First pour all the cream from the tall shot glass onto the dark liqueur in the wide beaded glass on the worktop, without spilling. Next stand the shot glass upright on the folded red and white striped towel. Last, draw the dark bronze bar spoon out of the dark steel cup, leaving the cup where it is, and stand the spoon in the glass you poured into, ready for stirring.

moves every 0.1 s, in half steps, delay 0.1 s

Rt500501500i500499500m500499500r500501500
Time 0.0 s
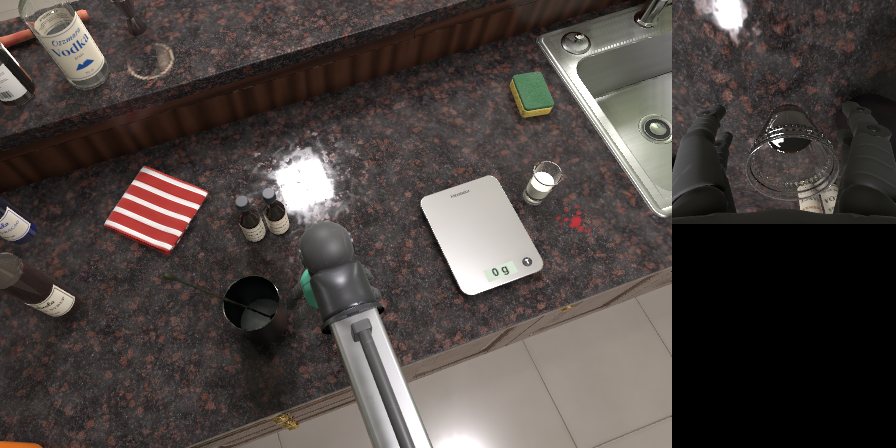C565 R491722314500600500406500467126t518426647i518574647m482574647r482426647e500660290

R502500494t500509500i500491500m500491500r500509500
R506500486t500512500i500488500m500488500r500512500
R509500472t500511500i500489500m500489500r500511500
R517500454t500508499i500490499m500490499r500510499
R527500437502504500500t500506500i500489500m500489500r500511500
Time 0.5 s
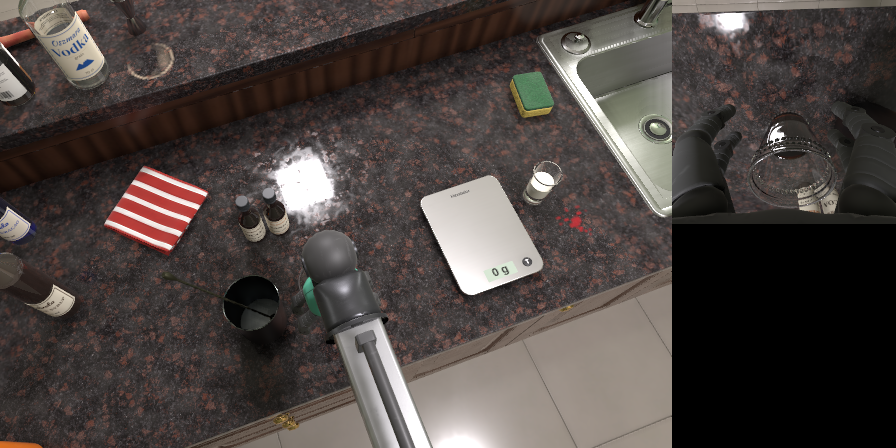C565 R493722309500600500406500467106t518439647i518561647m482561647r482439647e501660287

R540500429502510502500t500505500i500490500m500490500r500510500
R551500439504518504500t500506500i500495500m500495500r500505500
R557500457508528504500t500507500i500496500m500496500r500504500
R560500477510534506500t500501501i500492500m500492500r500508500
R560498489508534508500t500513500i500473497m500473497r500527497
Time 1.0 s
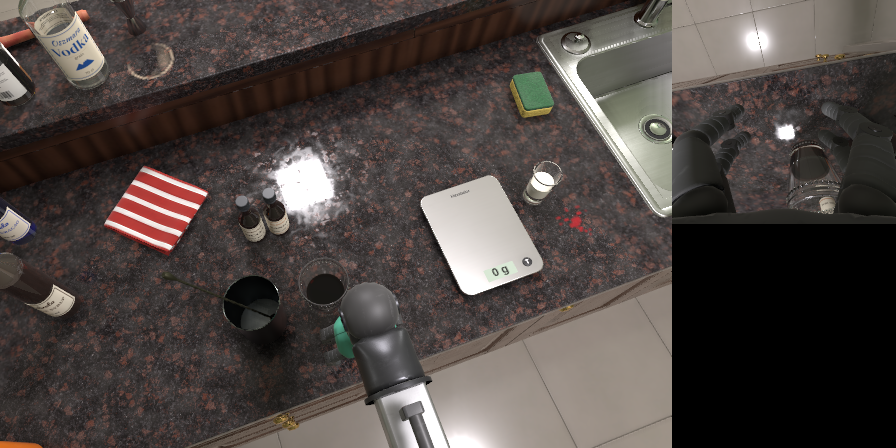C565 R507722294497600506401498486084t518449647i518548647m482548647r482452647e517660266

R556498499508534510500t500501500i500498500m500498500r500501500
R554498505508534510500t500501499i500508500m500508500r500492500
R552496509508534512500
R552496513506534514500
R550494515506532514500
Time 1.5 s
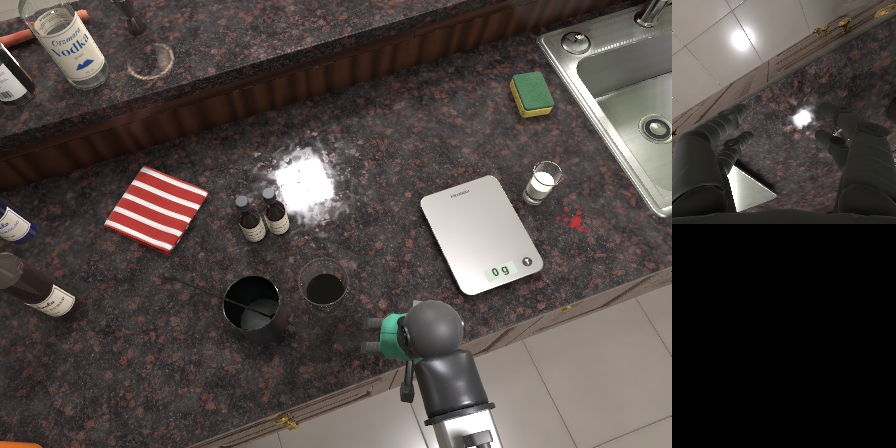C565 R521721295490598515402488515080t518451647i518547647m482547647r482452647e530660262

R550494519506532516500
R550494521504532518500
R549492523502530518500
R547492525502530518500
R547490529500530520500
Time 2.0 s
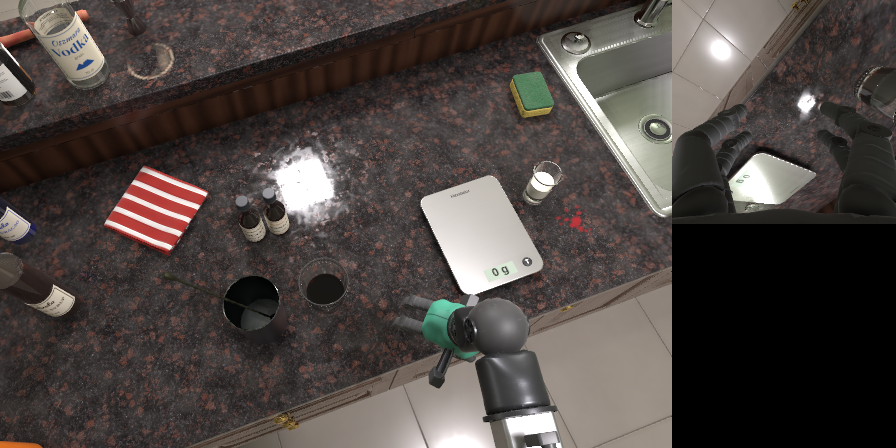C565 R535719302479595524416470545081t518451647i518549647m482549647r482451647e551660262

R547490531498530522500
R547490533498530522500
R545488533498528522500
R543488533496528522500
R543486535497528524500
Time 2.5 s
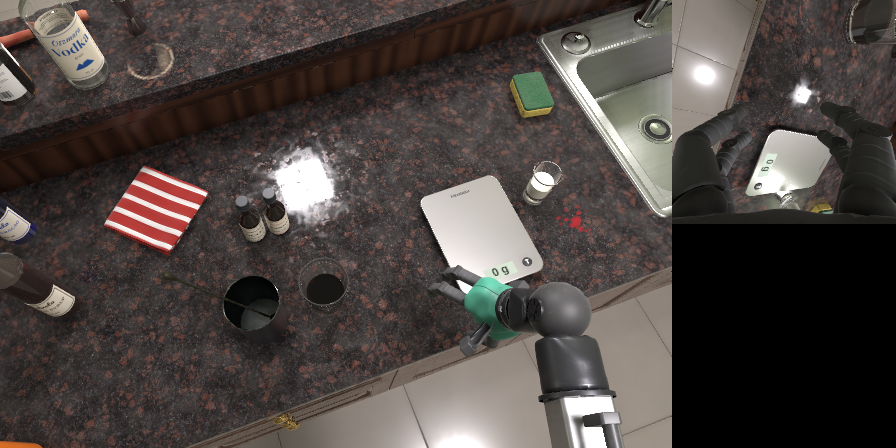C565 R548715311467590529440456567081t518451647i518549647m482549647r482451647e568660268

R543486535497526524500
R541484535495526524500
R541484537493526524500
R541484539493526524500
R541482539493524524500
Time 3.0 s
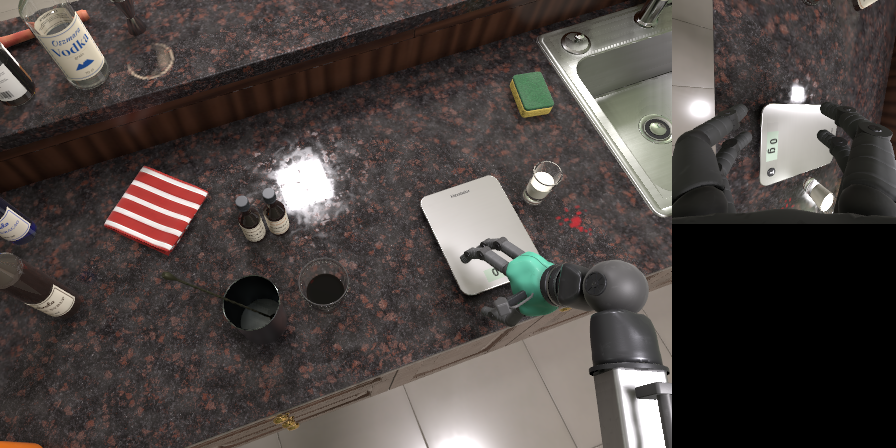C565 R559711321455583534469450581081t518451647i518549647m482549647r482451647e584660276

R539482539493524524500
R537480539493526524500
R537480539493526526500
R537478539491524526500
R537478539491524526500
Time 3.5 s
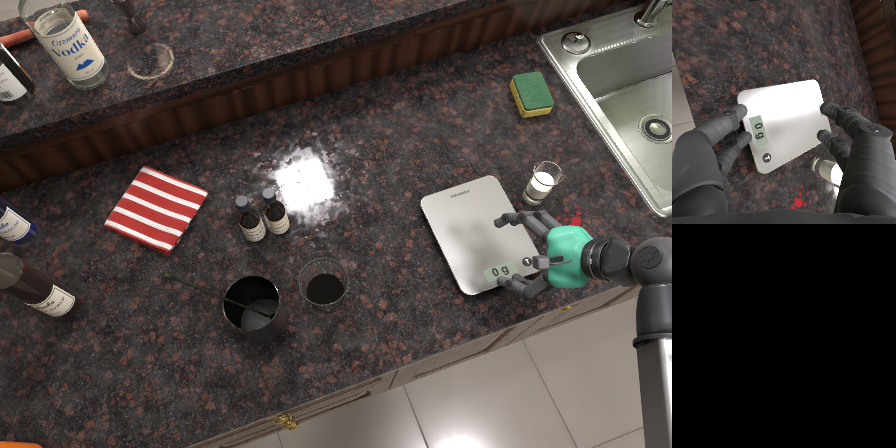C565 R569705332445573539502454589081t518451647i518549647m482549647r482451647e599660284

R537478537493526524500
R535478537493526524500
R537478537493524524500
R537478537493524524500
R535476537493526524500
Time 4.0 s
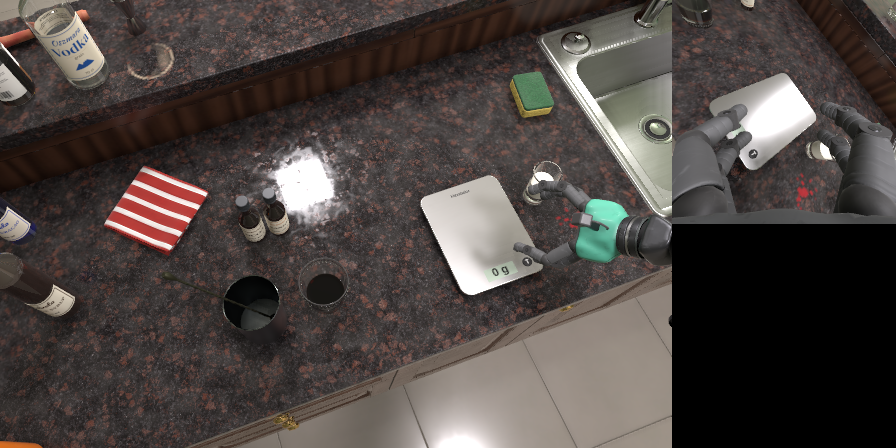C565 R579699343439563548533465588081t518451647i518549647m482549647r482451647e611660289

R537476535493526524500
R537476535495526524500
R535476535495528524500
R535476533495528524500
R537476533495526524500
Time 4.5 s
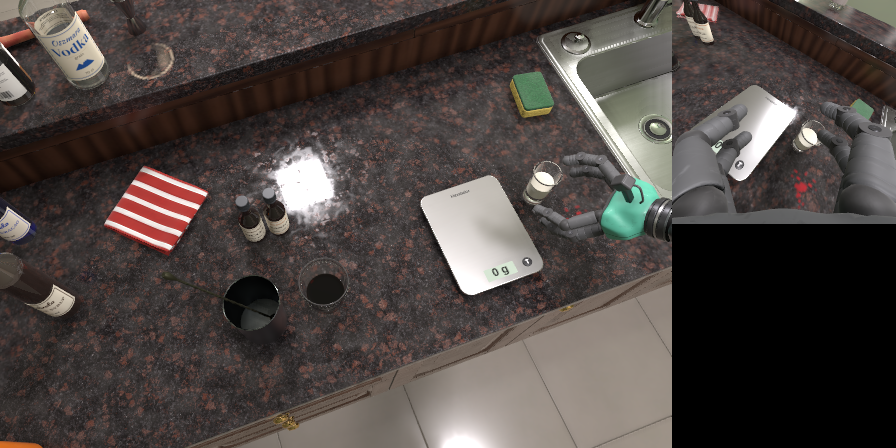C565 R588692353439552560560481577081t518451647i518549647m482549647r482451647e619660292

R537476533495526524500
R533478531496526522500
R531482527496522520500
R524486521498518516500
R516490514498512510500
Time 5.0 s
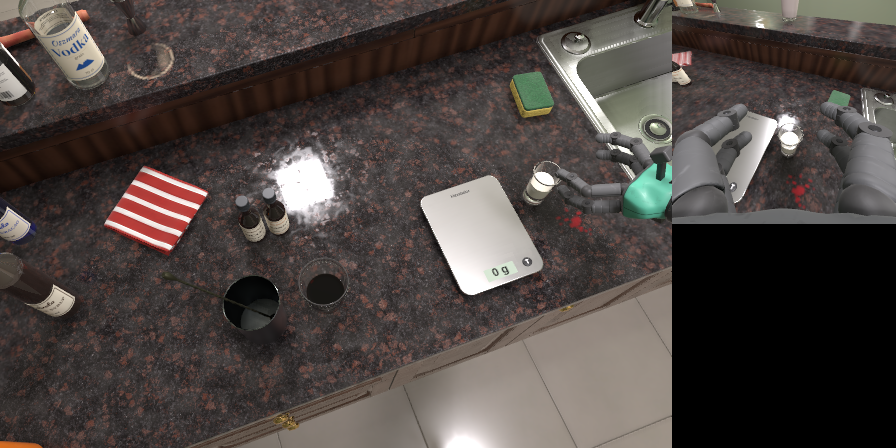C565 R597687362444543571578498563081t518451647i518549647m482549647r482451647e625660294

R506494506500506504500
R504498502
R500500500500500500500
hold
hold
R500504500
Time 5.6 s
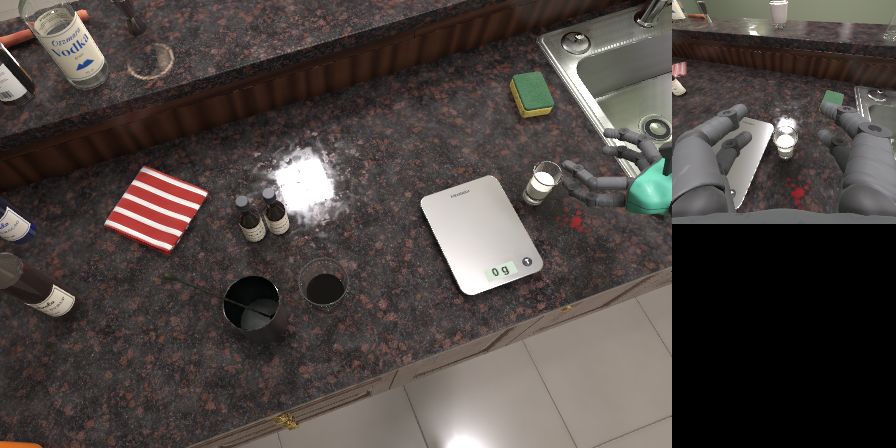C565 R598686362445542572579500561081t518451647i518549647m482549647r482451647e625660294

R500512500e500512500
R500526500e500524500
R500538500e500536500
R500548500e500542502
R500556500e498544502
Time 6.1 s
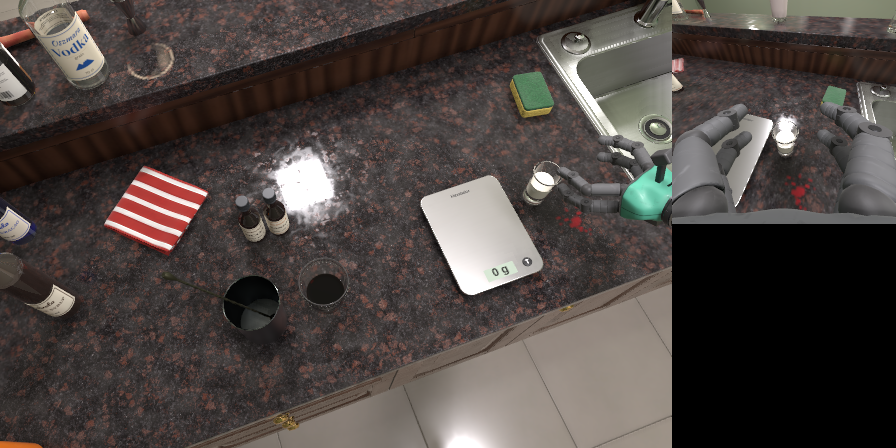C565 R598694362445543572579500561081t518451647i518549647m482549647r482451647e625668294

R500554500e498544502
R500552500e500544502
R500552500e500544502
R500550500e500542500
R500550500e500544500
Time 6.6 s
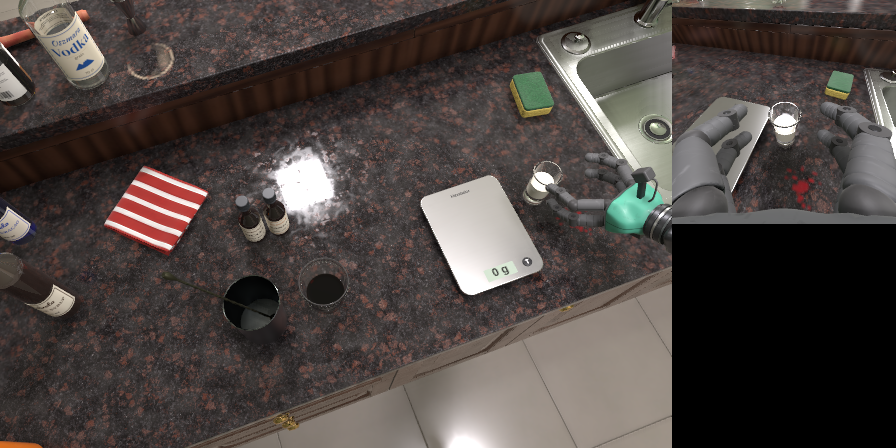C565 R598706362445544571579500561081t518451647i518549647m482549647r482451647e625678294

R502548500e500544500
R500548500e500544500
R500550500e500544500
R500550500e500544500
R500550500e500544500
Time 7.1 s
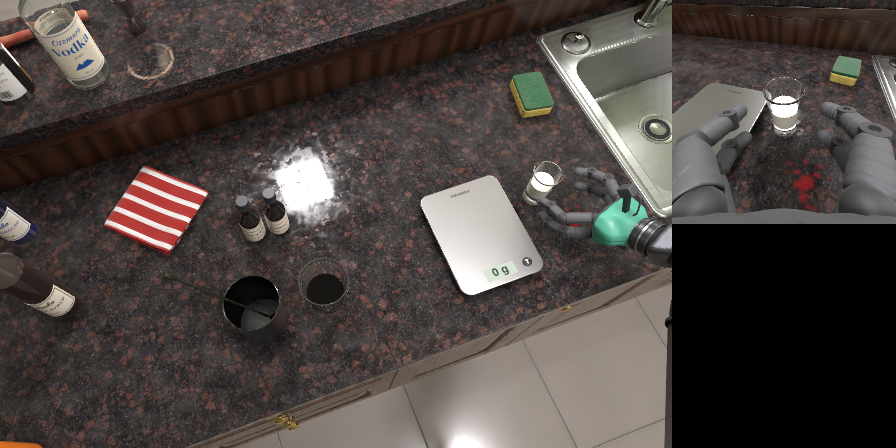C565 R598720362445544571579500561081t518451647i518549647m482549647r482451647e625693294

R500546500e500544500
R500536500e502544498
R500522500e502528498
R500508500
hold
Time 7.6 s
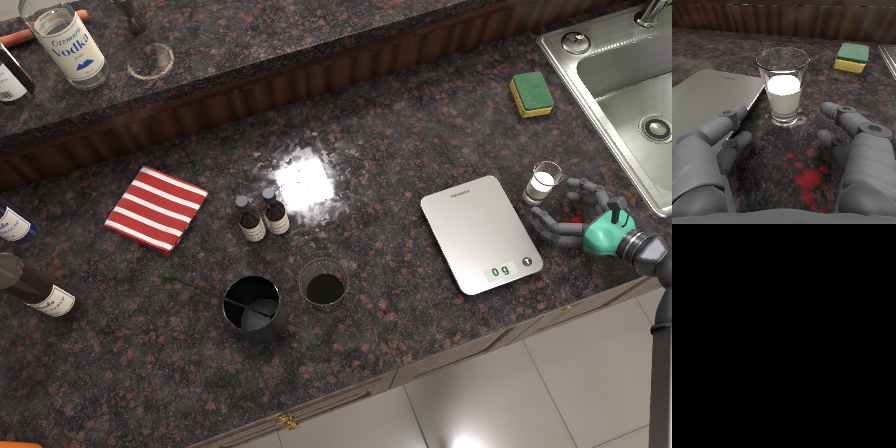C565 R598728362445542572579500561081t518451647i518549647m482549647r482451647e625702294

hold
hold
R496500506500498500500t500506500i500495500m500495500r500505500
R492500514500496500500
R488500522500494500500t500505500i500495500m500495500r500505500
R485500524500494500500t500504500i500495500m500495500r500505500
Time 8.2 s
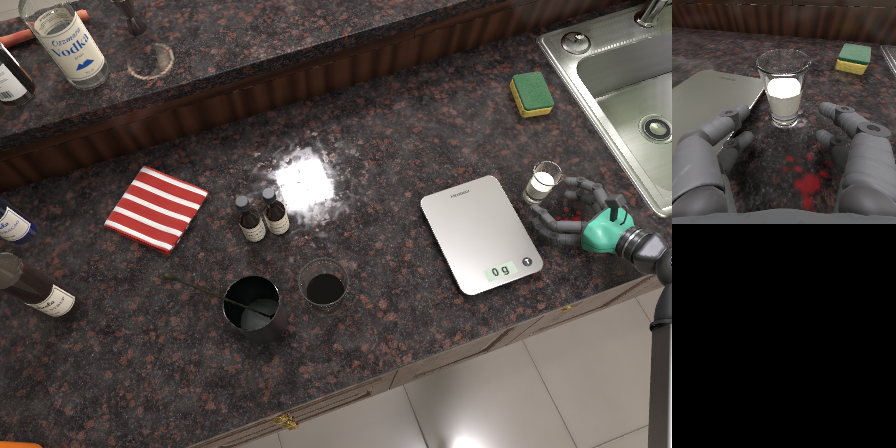C565 R597727364444542571578500562074t518456647i518546647m482546647r482454647e625701296

R481500526500496500500t500504500i500495500m500495500r500505500
R481500524t500504500i500495500m500495500r500505500
R486500516500498500500t500505500i500495500m500495500r500505500
R490500510t500505500i500495500m500495500r500505500
Rt500505500i500495500m500495500r500505500
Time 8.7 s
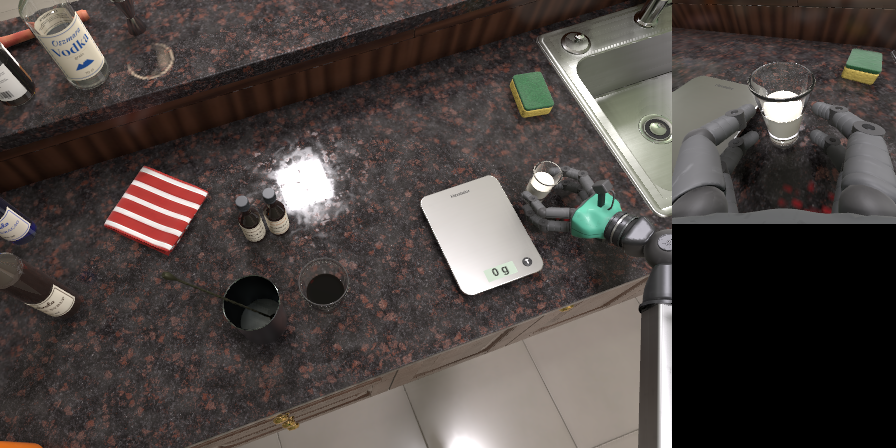C565 R593727370441542569576500565059t518463647i518538647m482538647r482462647e622701304

Rt500505500i500495500m500495500r500505500
Rt500505500i500495500m500495500r500505500
Rt500505500i500495500m500495500r500505500
Rt500505500i500495500m500495500r500505500
Rt500505500i500495500m500495500r500505500
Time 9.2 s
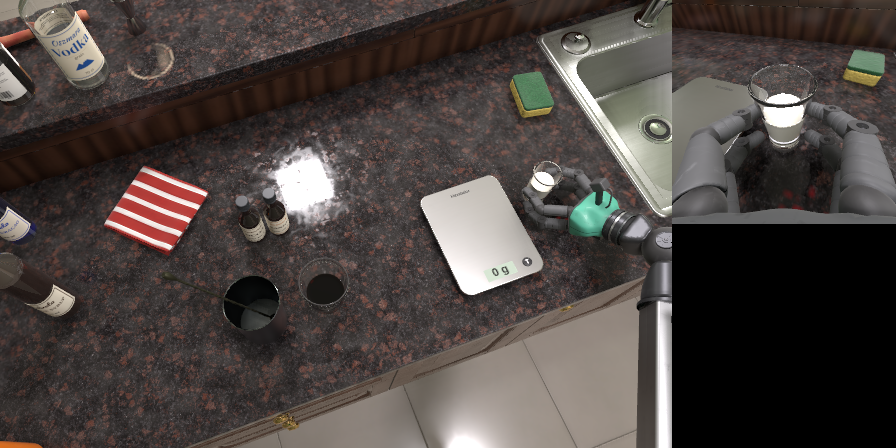C565 R592727371441542569576500565045t518470647i518531647m482531647r482469647e622701304

Rt500505500i500495500m500495500r500505500
Rt500499500i500499500m500495500r500505500
Rm500495500r500505500
Rm500500499r500505500
Rt500507498i500492498m500493498r500507498
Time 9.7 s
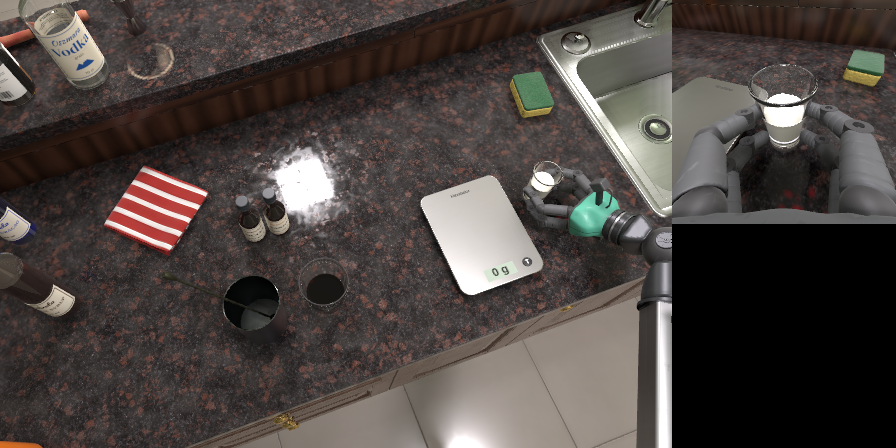C565 R592727371441542569576500565042t518471647i518529647m482526647r482474647e622701304

Rt500513497i500484496m500485495r500514495
Rt500516495i500478493m500478493r500521492
Rt500514496i500478493r500520493
hold
R500492500e500492500
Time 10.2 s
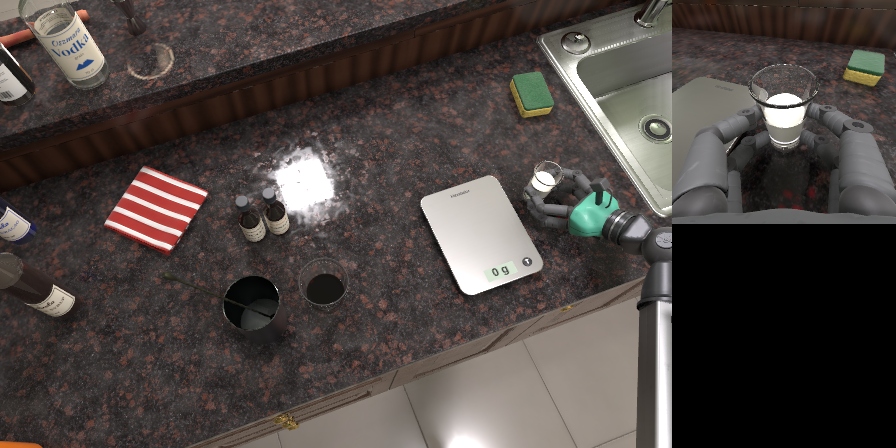C565 R592727371441542569576500565037t518474646i518527646m482525646r482476646e622701304

R500476500e500478500
R500460500e500464498
R500446500e502456498
R500442500e502456496
R500444498e502456496
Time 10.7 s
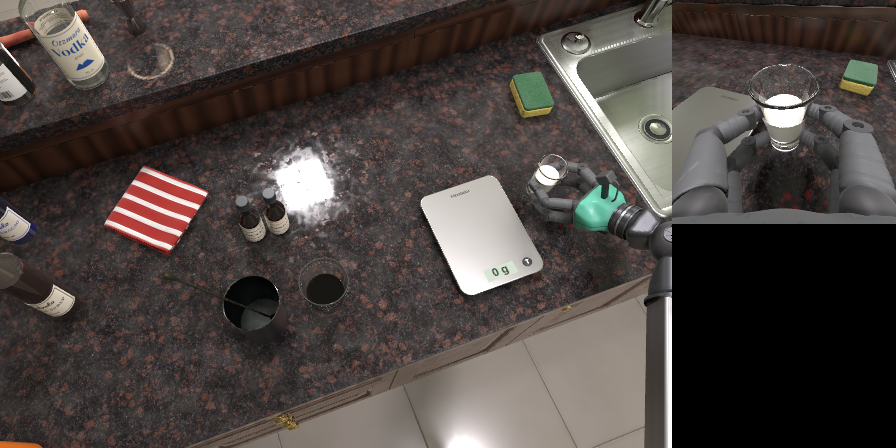C565 R592718371441541569576500565037t518474646i518527646m482525646r482476646e622692304

R500450500e500456498
R500450500e500456500
R500452500e500456500
R500458498e498456500
R500474500e498468502
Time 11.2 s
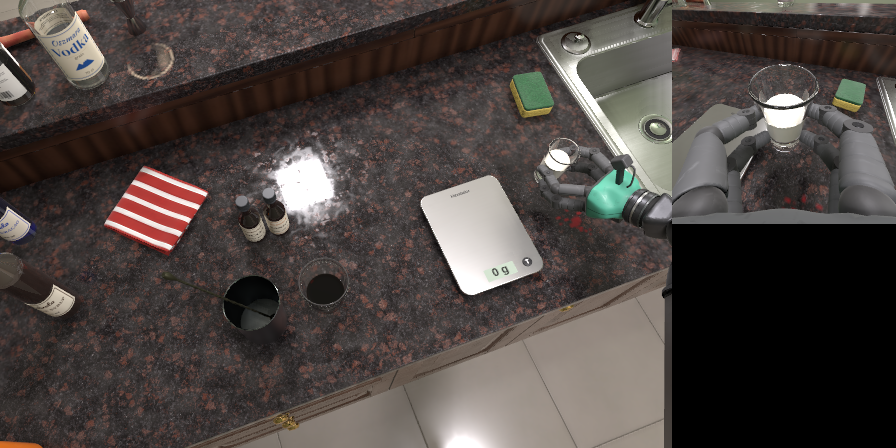C565 R592706371441541569576500565037t518474646i518527646m482525646r482476646e622679304

R500490500
hold
hold
hold
R490500494500502500500
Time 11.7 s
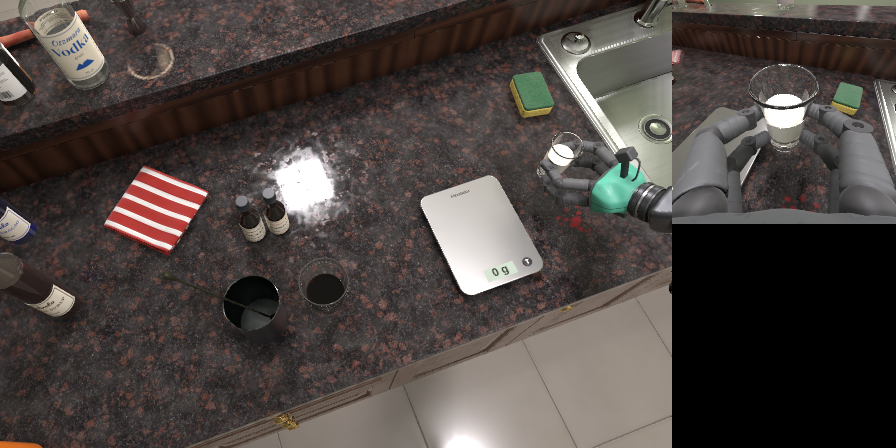C565 R592704371441542569576500565037t518474646i518527646m482525646r482476646e622678304

R478500488502504498500
R458500481504504496500
R439500473504506494500
R421500464504510494500
R413500458506512494500
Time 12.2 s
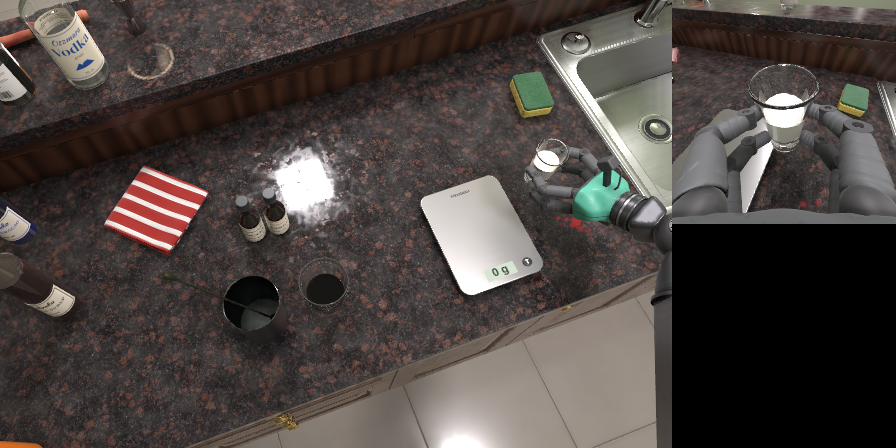C565 R581704366446543572579496561037t518474646i518527646m482525646r482476646e607678295

R411498458506510492500
R409498460506510492500
R409498460506510492500
R409498458506508494500
R411496460506508494500
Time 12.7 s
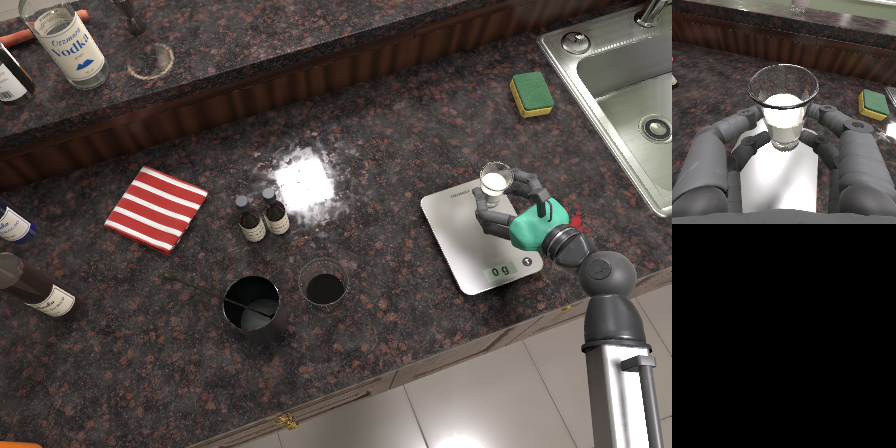C565 R559704356456543579584488554037t518474646i518527646m482525646r482476646e584678282

R411496460506508494500
R409496458506506494500
R411494458506506494500
R411492460508504494500
R411492460508502494500
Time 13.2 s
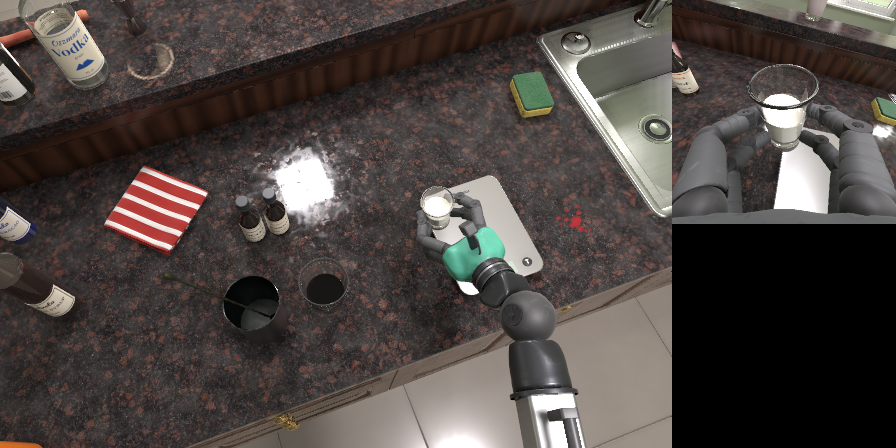C565 R533702344465540585586479546037t518474646i518527646m482525646r482476646e554678265

R413492460508502494500
R417492462508500494500
R427492466506500496500
R443494473504500498500
R462496483504498498500t500514496r500518494
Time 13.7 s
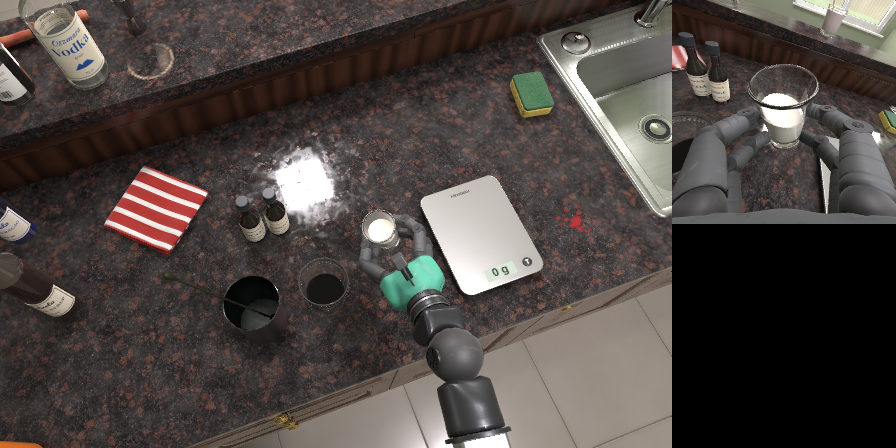C565 R511700333468537587585472543037t518474646i518527646m482525646r482476646e535678255

R478498490
R492498496
R498498498
hold
hold
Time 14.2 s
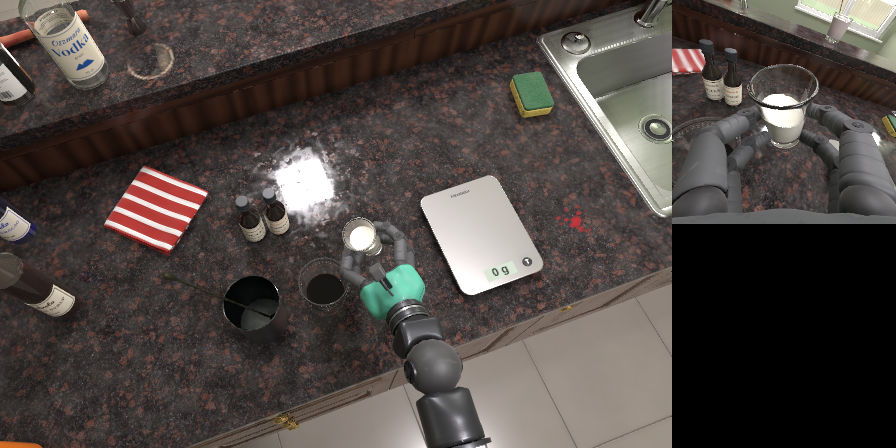C565 R506700332467536588585470544037t518474646i518527646m482525646r482476646e532678253

R496500496502498494500
R490500492504496488500
R486500488508492482500
R484498488511490474500
R484498488513488470500
